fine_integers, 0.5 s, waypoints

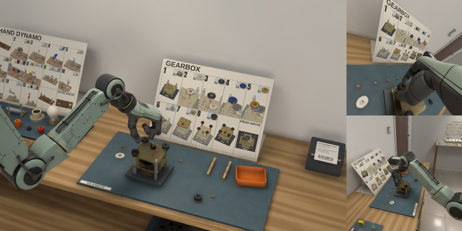R 564 -311 984, 1 -1 -100, 66 -75 1, 16, tips 19 32 148, 20 81 150, 8 52 89, -13 48 80. Camera -777 -712 1944, 83 19 -53, 25 -97 4
56383,-31115,98402,29334,10961,157,1584,1908,3174,14829,2048,8110,15025,784,5226,8913,-1347,4843,7972

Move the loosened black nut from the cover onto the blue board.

56428,-31021,98387,31241,-275,-68,1010,1908,3574,14829,2048,7511,15025,782,5241,8913,-1348,4792,7982
